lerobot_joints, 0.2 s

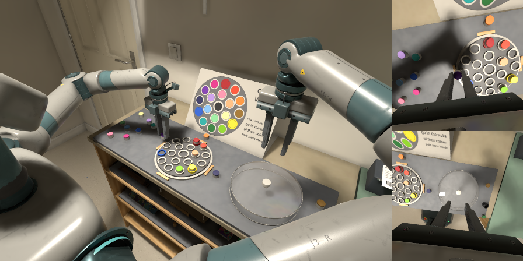R joints 121 46 -98 102 -67 99 -124, 560 -270 247, 0 0 -100, 0 -100 0, 44. L joints 89 39 -79 109 93 -101 70, 567 186 84, -1 1 -100, 0 -100 -1, 25. Torso joints 618. Base. Camera 54 -364 664, 64 47 -61, 58 -81 -1
{"right_j1.pos": 120.5, "right_j2.pos": 46.3, "right_j3.pos": -98.1, "right_j4.pos": 102.4, "right_j5.pos": -66.8, "right_j6.pos": 99.4, "right_j7.pos": -123.5, "right_grip.pos": 34, "left_j1.pos": 89.1, "left_j2.pos": 39.2, "left_j3.pos": -78.8, "left_j4.pos": 109.2, "left_j5.pos": 93.2, "left_j6.pos": -100.8, "left_j7.pos": 70.2, "left_grip.pos": 19, "t1.pos": 618.1, "forward.pos": 0.0, "left.pos": 0.0, "turn_left.pos": 0.0}

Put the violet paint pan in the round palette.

{"right_j1.pos": 120.5, "right_j2.pos": 46.3, "right_j3.pos": -98.1, "right_j4.pos": 102.4, "right_j5.pos": -66.7, "right_j6.pos": 99.4, "right_j7.pos": -123.5, "right_grip.pos": 34, "left_j1.pos": 88.3, "left_j2.pos": 34.3, "left_j3.pos": -79.6, "left_j4.pos": 103.3, "left_j5.pos": 90.6, "left_j6.pos": -99.6, "left_j7.pos": 68.8, "left_grip.pos": 0, "t1.pos": 618.0, "forward.pos": 0.0, "left.pos": 0.1, "turn_left.pos": 0.0}
